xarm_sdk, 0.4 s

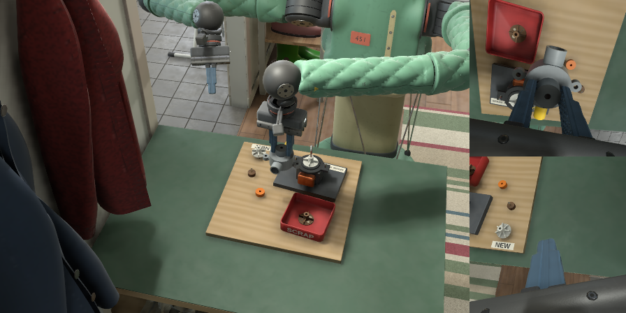R 574 -436 1003, 64 18 -74, 28 -96 0, 0. L 810 -184 1035, 1 0 -100, -13 -99 0, 29. Base. Camera 1878 28 2052, -69 -22 -69, -26 97 -5
right.set_servo_cartesian([573.6, -436.2, 1002.6, 179.9, -41.9, 16.1])
right.set_gripper_position(0)
left.set_servo_cartesian([809.9, -184.2, 1035.1, -179.8, -0.7, -7.7])
left.set_gripper_position(222)
base.move(0.0, 0.0, 0.0)

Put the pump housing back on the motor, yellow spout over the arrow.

right.set_servo_cartesian([573.6, -436.3, 1002.5, 180.0, -41.8, 16.1])
left.set_servo_cartesian([732.2, -137.1, 1033.8, -179.8, -0.2, -7.8])
left.set_gripper_position(166)
base.move(-0.1, 0.1, 0.0)
